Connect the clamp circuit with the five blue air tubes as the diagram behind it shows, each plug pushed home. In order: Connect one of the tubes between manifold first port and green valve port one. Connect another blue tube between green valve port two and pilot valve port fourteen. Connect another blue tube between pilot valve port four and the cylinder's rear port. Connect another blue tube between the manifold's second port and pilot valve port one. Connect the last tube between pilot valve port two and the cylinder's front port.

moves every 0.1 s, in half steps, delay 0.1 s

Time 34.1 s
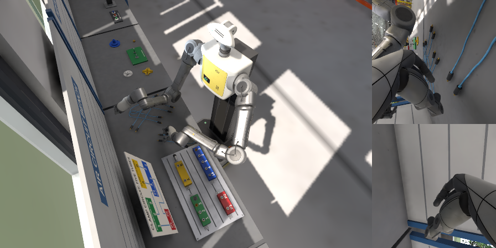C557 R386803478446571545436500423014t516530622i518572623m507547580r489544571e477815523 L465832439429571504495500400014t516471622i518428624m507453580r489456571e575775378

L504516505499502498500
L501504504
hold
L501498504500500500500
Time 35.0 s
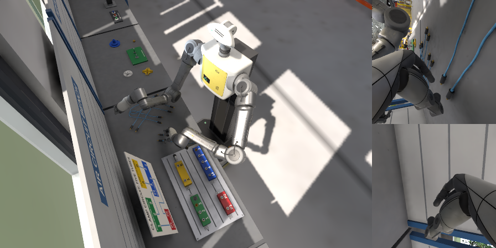C557 R386803478446571545436500423014t516530622i518572623m507547580r489544571e477815523 L464837439430571504494500400014t516471622i518428624m507453580r489456571e572777380

L474544504
L477540502
L484532502
L490524502
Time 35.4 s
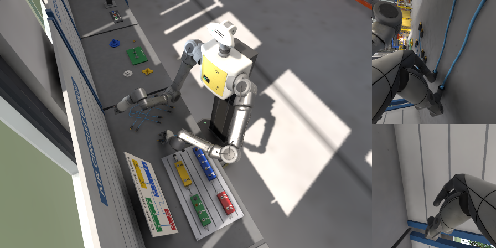C557 R385803478446571545436500423014t516530622i518572623m507547580r489544571e477815523 L458846440430571506492500400014t516471622i518428624m507453580r489456571e566781383

L494516502
L496508501
L499506503
hold
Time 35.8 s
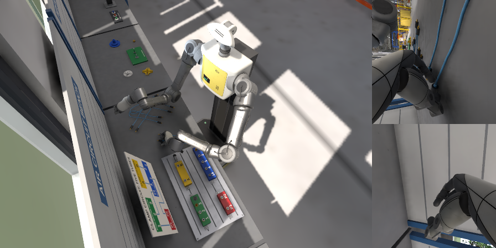C557 R386802479446571545436500423014t516530622i518572623m507547580r489544571e478815523 L457849440429571506492500400014t516471622i518428623m507453580r489456571e565782384

Li500499501
Li500499502
hold
Lt500498500i500500501
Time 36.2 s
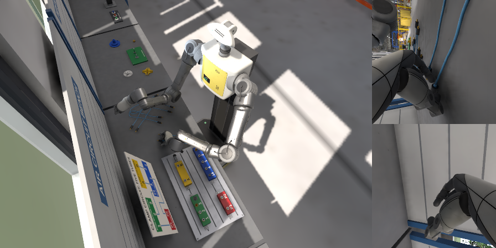C557 R386803478446571545436500423014t516530622i518572623m507547580r489544571e477815523 L457849440430571506492500400014t516471622i518429623m507453580r489456571e565782384

Lt501495500i500504501
hold
Lt501495500
Lt501496500i501504500
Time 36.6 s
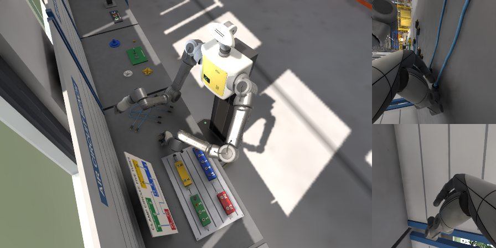C557 R386803479446571545436500423014t516530622i518572623m507547580r489544571e477815523 L457848440430571506492500400010t517467622i518430623m507453580r489456571e565782384

Lt501496500i501504500
Lt501496500
Lt501496500i501504500
L502508499t501496500
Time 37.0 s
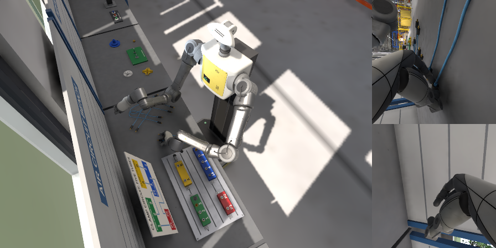C557 R386803479446571545436500423014t516530622i518572623m507547580r489544571e477815523 L457848440429571506492500400005t517464622i518432623m507453580r489456571e565782384

Lt501496500i501504500
L502508499t501496500
Lt501496500i501505500
Lt500494498i501507498m500500499
Lt501484493i503517492m500500497r500500497
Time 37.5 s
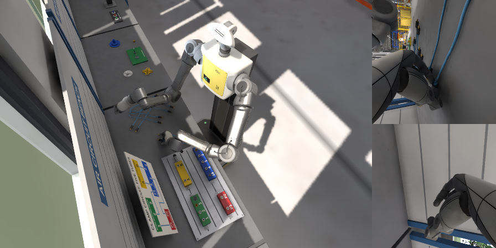C557 R386802479446571545436500423014t516530622i518572623m507547580r489544571e477815523 L457848440429571506492500400002t518461622i518433624m507453580r489456571e565782384

Lt503475487i505525485m500500496
Lt503474487i505525485m500500496r500500497
R501498502500498500500 Lt503474488m500500497r500500497
R502498499e490498508 L504504500t503474488m500500497r500500497
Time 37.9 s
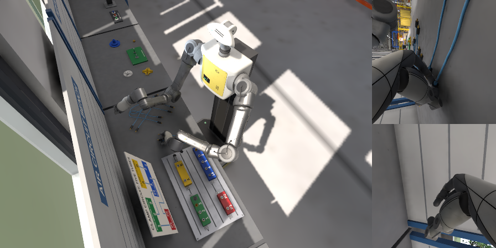C557 R385803478446571545436500423014t516530622i518572623m507547580r489544571e477815523 L456848440429571506492500400000t518460621i519435622m507453575r489456567e565782384

R503498497500494500500e484500519 L504496500t503474488m500500497r500500497
R506500489500484500500e477502535 L503478501t503474487m500500497r500499497
R511502479500470500500e469502553 L503450503500498500500t503474487m500500497r500499497
R514502469500454500500e451496579 L501420504499496503500t502477489i503522488m500500497r500499497
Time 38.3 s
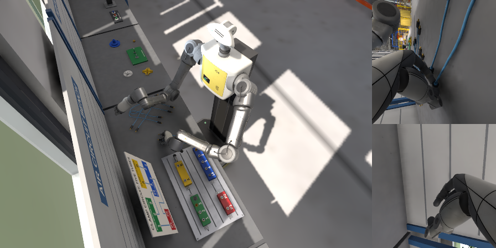C557 R386803475441571539445500417014t516530622i518572623m507547580r489544571e473815530 L457844440430571506493500400000t518459622i520435623m507453571r489456563e566780383

R518506463500442500500e451494583 L501402504498494501500t501483492i502517491m500500497r500499497
R520510458499434498500e462492573 L499392503500492500500t501488495i501513494m500500497
R521510453497432499500 L499388503500490500500t501485494i502514493m500499498r500499498
R518508452497432499500 L498386501501490502500t502482492i503517491m500498499r500498499
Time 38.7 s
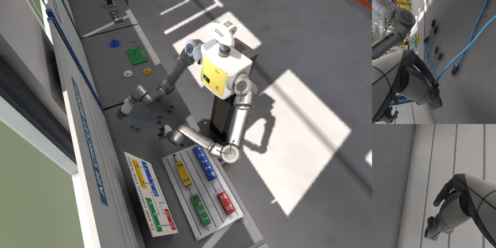C557 R389805465430570511485501401014t516530622i518572623m507547580r489544571e465814545 L456823440429571501498500400000t518460622i519435623m507453567r489454560e568772378

R517508455497436499500 L501388502501490502500t502479491i504519490r500499500
R513504463497444499500 L498386501500490500500t503477489i505522488
R511502472497456499500 L496386501500490500500t503474487i505524486
R508500482499470498500 L496386501500490500500t503474486
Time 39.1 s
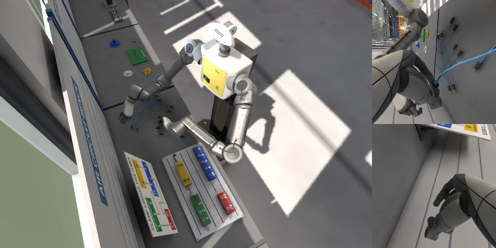C557 R392806457430571486520501402014t516530622i518572623m507547580r489544571e459811552 L456802439429571496505500400001t518460622i518435623m507451567r489453560e568766375

R505500490499482498500 L496388501500488500500t503474486
L496388500500488500500t503474486i505525485
L496386500501490502500t503475487i505524486
L494386500501490502500t502480490i503520489
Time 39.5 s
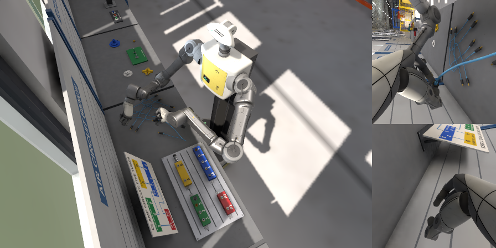C557 R392807454433571478531500405014t516530622i518572623m507547580r489544571e456808555 L454776439430571490514500401001t518460622i519435623m507451567r489453560e564752372

L494388500500490500500t502485493i503514493m500500499r500499499
L491388499500490500500t501489495i500511495
L490388497500490500500t501489496
L490388497500488500500t501488496m500500501r500501501
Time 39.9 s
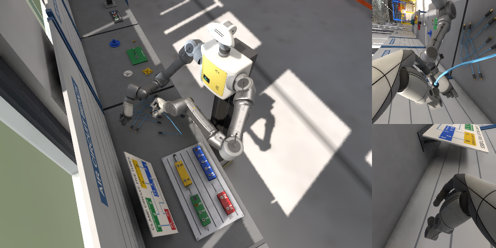C557 R392807454433571478531500405014t516530622i518572623m507547580r489544571e456808555 L452753438431571485521500402001t518460622i519435623m507451566r489453559e559738372

L490386497500488500500
L488386496500490500500
L485386495500490500500
L483388496501488502500
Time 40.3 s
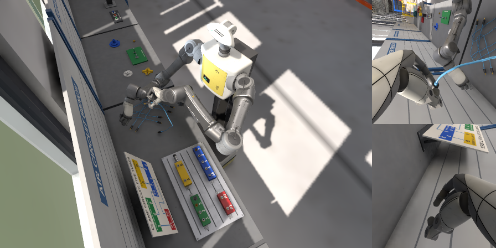C557 R392807454433571478531500405014t516530622i518572623m507547580r489544571e456808555 L450733437432571480528500404001t518460622i519435623m507451567r489453560e555726373

L483390496501488502500
L481390495500490500500
L478388493498490501500
L475390490498488501500t502486494i502512495e472426532
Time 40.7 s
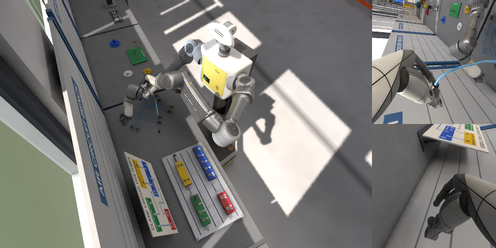C557 R392807454433571478531500405014t516530622i518572623m507547580r489544571e456808555 L445707435434571475536500407001t518460622i519435623m507451567r489453560e549708378

L470392490501488502500t502483492i503515493
L465392488501490502500t502480491i503517491
L462400485500490500500t503477489i504520489
R502498499 L462414485498490501500t503475487i505522487
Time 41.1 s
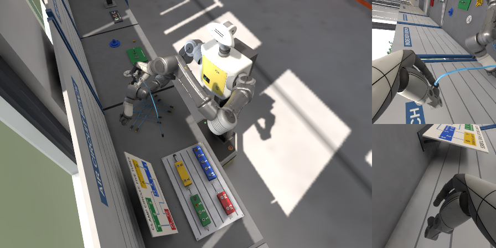C557 R392807455433571478531500405014t516530622i518572623m507547580r489544571e456808555 L438686432436571470543500410001t518460622i519435623m507451567r489453560e542694386

L466432485499490503500t503473486i505524486
L474452489t503473486
L486472492499496503500t503473486
L496488495t503474486
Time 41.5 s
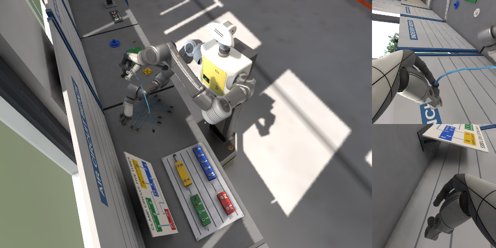C557 R392807454433571478531500405014t516530622i518572623m507547580r489544571e456808554 L432676430437571467547500412001t518460622i519435623m507451567r489453560e538688392

Lt503474486i505524485
Lt503474486
Lt503474486
L503498501500500500500t503474486
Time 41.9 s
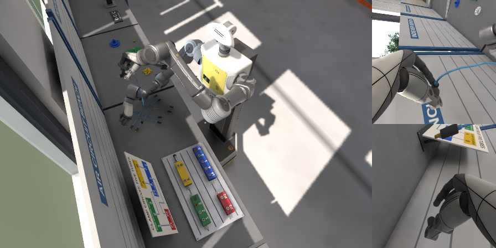C557 R392807454433571478531500405014t516530622i518572623m507547580r489544571e456808555 L431675429437570467547500412001t518460622i519435623m507451567r489453560e537687393

Lt503474486
Lt503474486
Lt503474486
Lt503474486
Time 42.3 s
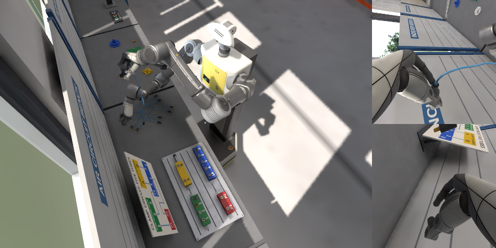C557 R392807454433571478531500405014t516530622i518572623m507547580r489544571e456808555 L431675429437570467547500412001t518460622i519435623m507451567r489453560e537687393

Lt503474486
Lt503474486
Lt503474486
Lt503474486i505524486
